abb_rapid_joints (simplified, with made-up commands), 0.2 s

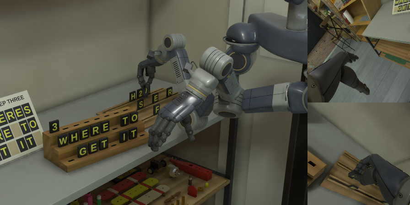R joints 45 35 24 115 -11 -105 -11, 272 -585 165, 3 -7 -100, 41 -91 7, 3, tips 15 38 124, 24 57 125, 6 56 125, -10 41 57, -22 42 51. L joints -56 76 53 104 -60 -98 -32, 505 114 261, 0 0 -100, -100 0 0, 96, tips 15 12 123, 21 -106 124, 4 -106 125, -13 -107 122, -28 -104 102. Torso joints 562. Base. Camera 1078 1220 843, -40 -85 -36, -91 42 2
T_ROB_R: MoveAbsJ [45.2,35.2,23.5,114.7,-10.9,-105.1,-11.1], v10, fine, tool0;
T_ROB_R: g_MoveTo 3.0;
T_ROB_R: Set_thumb [15.0,38.4,124.0];
T_ROB_R: Set_index [23.9,56.6,125.1];
T_ROB_R: Set_middle [6.0,56.1,125.2];
T_ROB_R: Set_ring [-10.0,41.3,56.6];
T_ROB_R: Set_little [-21.8,41.5,50.9];
T_ROB_L: MoveAbsJ [-56.1,76.4,53.2,104.3,-60.1,-98.3,-31.6], v10, fine, tool0;
T_ROB_L: g_MoveTo 96.0;
T_ROB_L: Set_thumb [15.1,12.0,123.1];
T_ROB_L: Set_index [21.1,-105.7,124.2];
T_ROB_L: Set_middle [4.0,-106.2,125.3];
T_ROB_L: Set_ring [-12.5,-106.9,121.5];
T_ROB_L: Set_little [-28.1,-104.4,102.2];
Set_torso [561.9];
Set_base [0.0,0.0,0.0];

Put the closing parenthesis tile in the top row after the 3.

T_ROB_R: MoveAbsJ [38.3,36.3,19.3,113.2,-17.2,-104.9,-2.9], v300, fine, tool0;
T_ROB_R: g_MoveTo 0.0;
T_ROB_R: Set_thumb [16.8,54.8,117.9];
T_ROB_R: Set_index [22.4,49.0,122.2];
T_ROB_R: Set_middle [5.4,48.3,121.4];
T_ROB_R: Set_ring [-10.0,42.6,55.8];
T_ROB_R: Set_little [-21.2,41.1,50.9];
